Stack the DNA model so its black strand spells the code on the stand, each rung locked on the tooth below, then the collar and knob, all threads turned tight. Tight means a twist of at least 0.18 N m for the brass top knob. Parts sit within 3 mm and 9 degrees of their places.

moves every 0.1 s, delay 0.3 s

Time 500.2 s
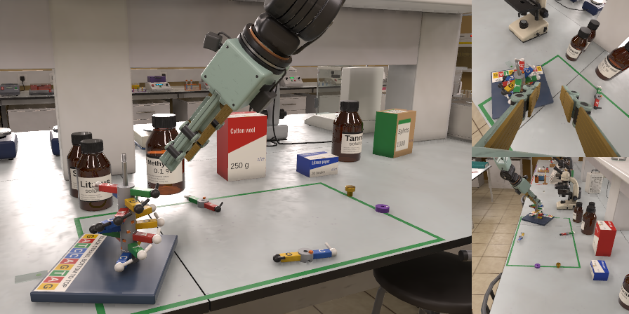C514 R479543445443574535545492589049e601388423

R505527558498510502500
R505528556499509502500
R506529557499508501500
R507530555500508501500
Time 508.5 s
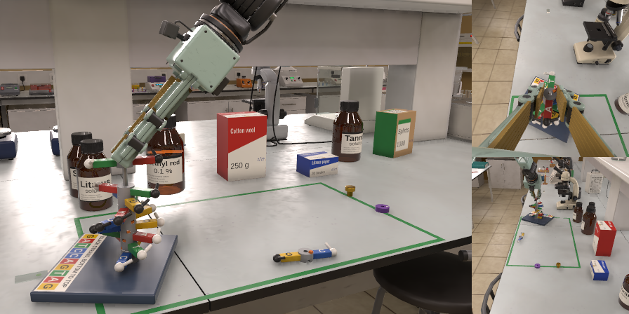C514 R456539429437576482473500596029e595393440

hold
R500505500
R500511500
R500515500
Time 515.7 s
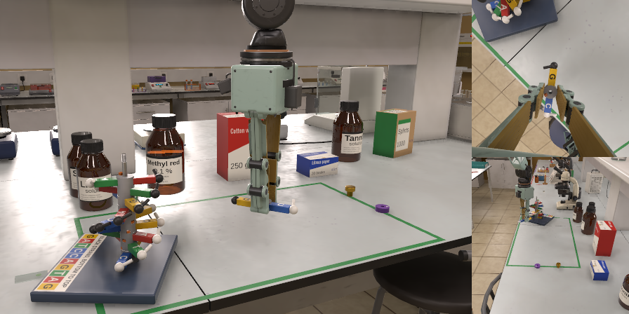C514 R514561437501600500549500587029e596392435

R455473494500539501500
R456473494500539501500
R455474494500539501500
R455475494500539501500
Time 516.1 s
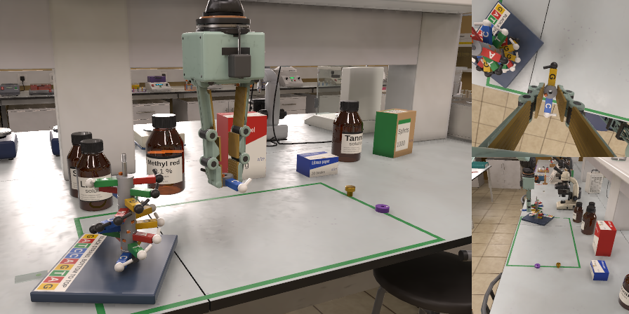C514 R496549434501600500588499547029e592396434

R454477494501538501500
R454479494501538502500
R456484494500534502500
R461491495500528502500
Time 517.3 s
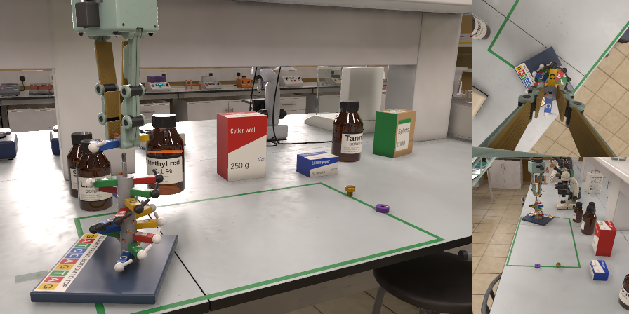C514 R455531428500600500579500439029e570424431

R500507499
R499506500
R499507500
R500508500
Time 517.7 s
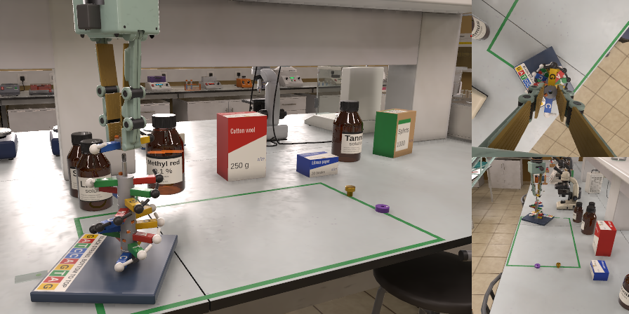C514 R455533428500600500579500439029e571424431

R500509500
R501509500
R500509500
R500508500
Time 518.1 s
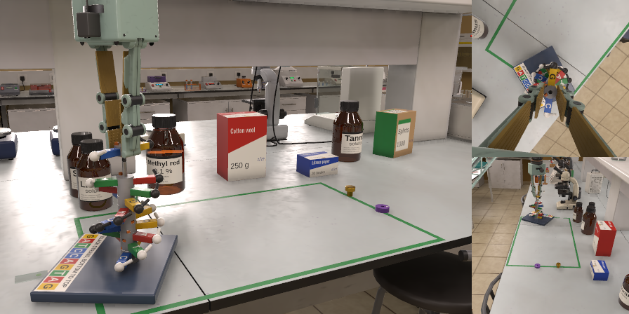C514 R455535428500600500579500439029e570425431

R500508500
R500508500
R500505500
hold
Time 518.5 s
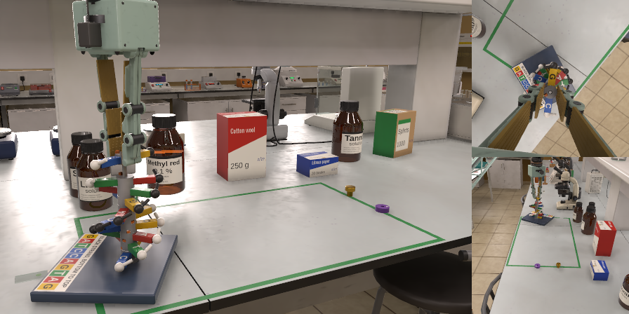C514 R455539428500600500579500439029e569426431

hold
hold
R500504500
R500507500
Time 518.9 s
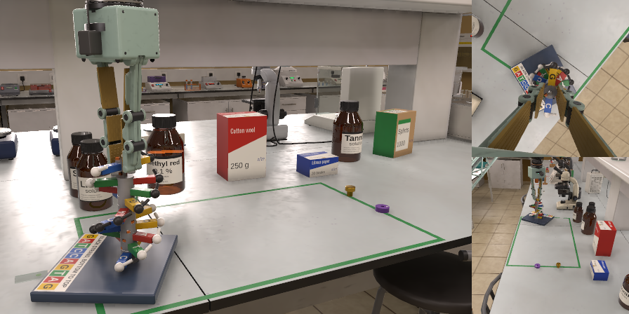C514 R455541428500600500579500439029e569426431

R500508500
R500506500
R500505500
R500504500
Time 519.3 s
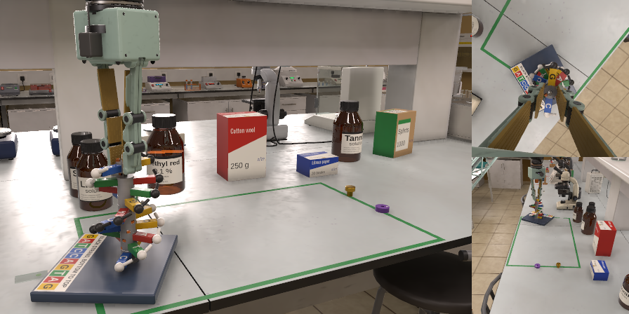C514 R455543428500600500579500439029e569427431

hold
R500502500
hold
hold
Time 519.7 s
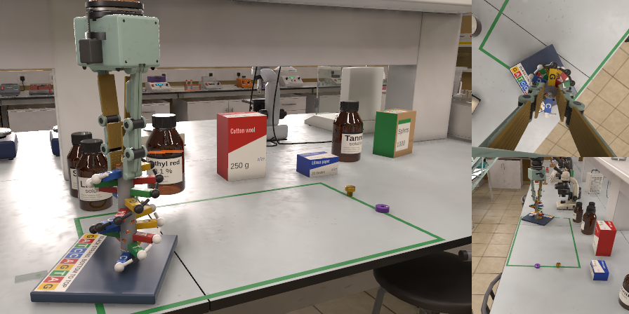C514 R455545428500600500579500439029e568427431

R500502500500500500523
hold
hold
hold
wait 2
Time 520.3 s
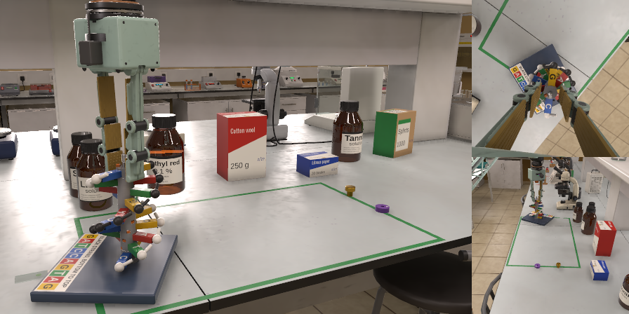C514 R455545428500600500579500439050e568428431

R502494502500500501500
R504484505500500502500
R512476514499499504500
R522477526497497507500
R533482535495496508500
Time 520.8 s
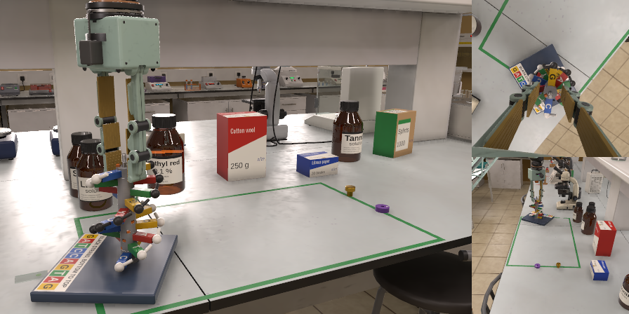C514 R455545428499600500579500439052e569427431

R542490537493495508500
R548501534491494508500
R555510530490494507500
R560515528491494507500
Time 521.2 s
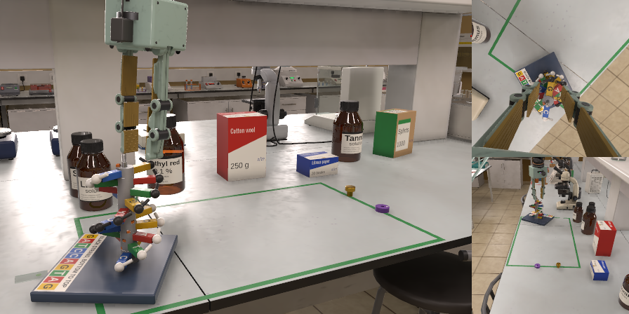C514 R463536438491599496581506442052e581409438

R562520525494495507500
R563522523497495507500
R563521523502496506500
R563520524507496506500
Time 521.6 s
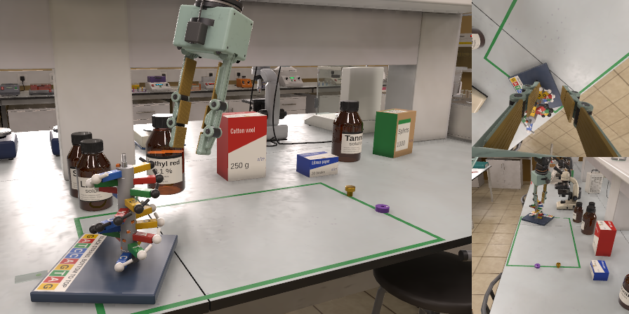C514 R485539451478596483585510448052e599390451

R562519525512495504500
R562519525516495502500
R559519525518496500500
R557518524519496499500
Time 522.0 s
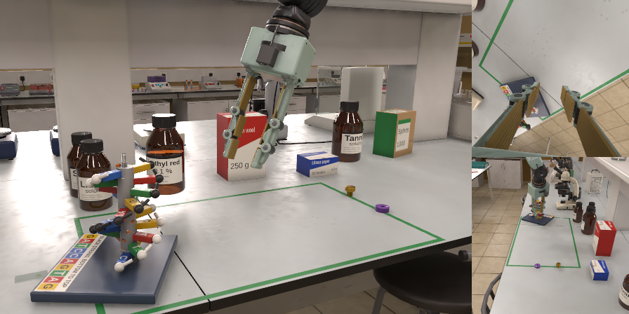C514 R511548461466593483585522452052e614379457

R545516519516496499500
R533516513512497498500
R528519512509499497500
R524517511508499497500
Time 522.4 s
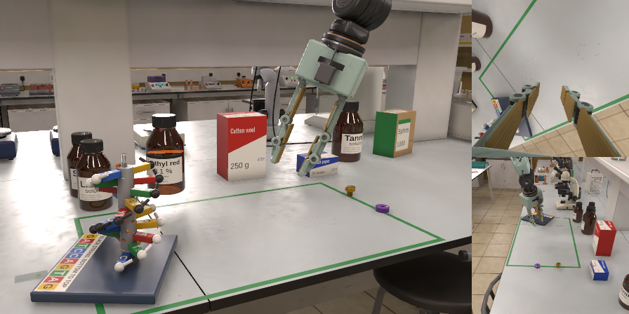C514 R536553472463593503586535464052e624372456

R522514509508499497500
R521512509508499497500
R531514514511500495500
R545516522517500493500
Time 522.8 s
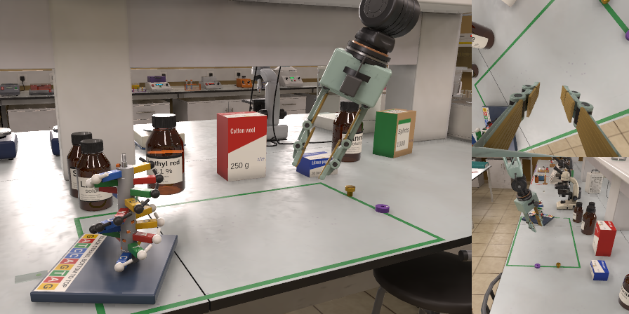C514 R547557478464592515588539472052e625371454

R553518525520501489500
R554518526521502486500
R550517523519504483500
R544516521516506481500
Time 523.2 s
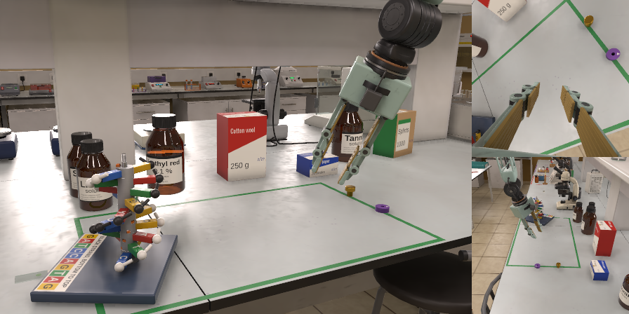C514 R561562484469591529590538479052e622373452

R540517518513508480500
R535520517510510480500
R529523515507511482500
R517522511504509487500
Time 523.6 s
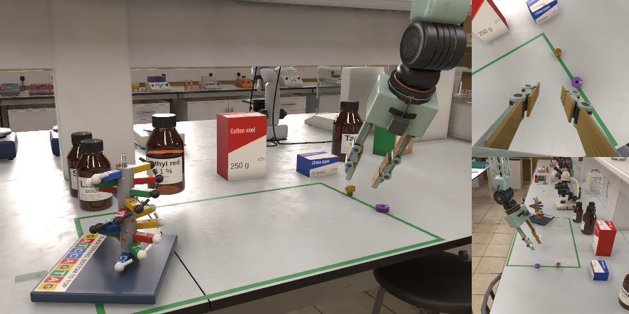C514 R582568494488585551596523483052e612380448

R507519506502506492500
R501511502
hold
hold
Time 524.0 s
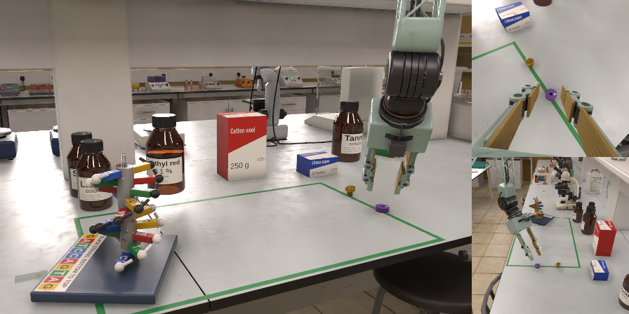C514 R595576501515579559596503472052e598392449

hold
hold
hold
R500507502
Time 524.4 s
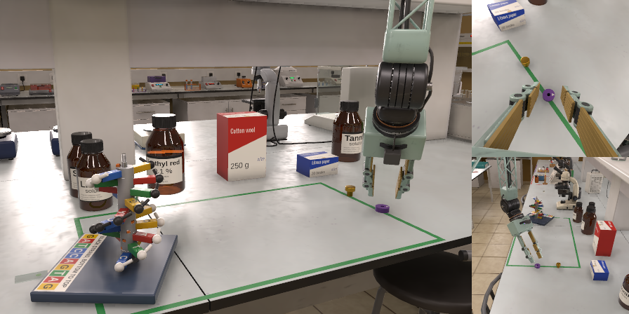C514 R596579501519578559595500470052e594395450

R501514505
R501518506
R502517505
R502514503
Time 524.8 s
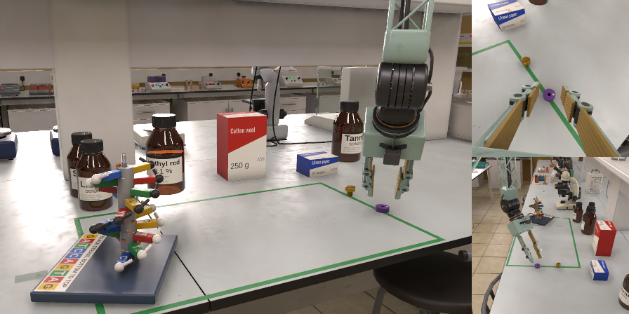C514 R596580501518578559595500470052e593396450

R501511503
R500506502
R500503501
hold
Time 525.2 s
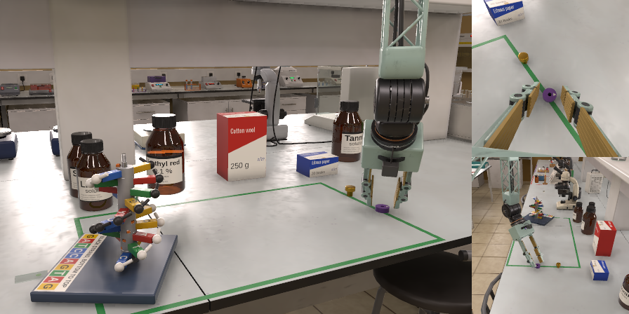C514 R596587504519578559595500470052e588402453

hold
hold
R500500500499500500460
R500500500499500500460
